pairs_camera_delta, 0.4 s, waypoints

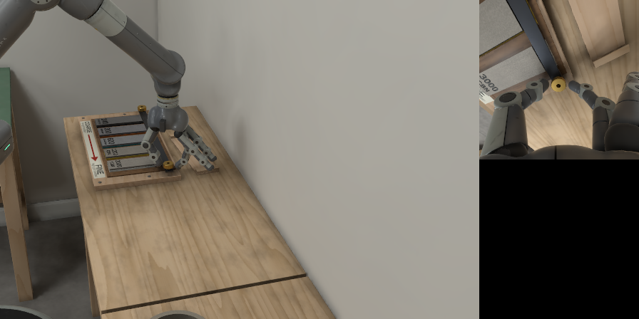R -203 3 1787, -4 88 47, 99 11 -12, 37, tips 0 -31 176, 30 121 160, 0 28 178, -30 125 157. Base. Camera 911, 4 -88 -47

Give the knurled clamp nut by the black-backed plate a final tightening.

position x=+1 y=-18 z=-9 rotation rx=+0.0 ry=-0.3 rz=-0.1 grip=+13 thumb thumb_x=+0 thumb_y=-6 thumb_z=+0 index index_x=+0 index_y=+4 index_z=-4 middle middle_x=+0 middle_y=+7 middle_z=+0 ring ring_x=+0 ring_y=+0 ring_z=+0 | base forward=+0 left=+0 turn_left=+0.0
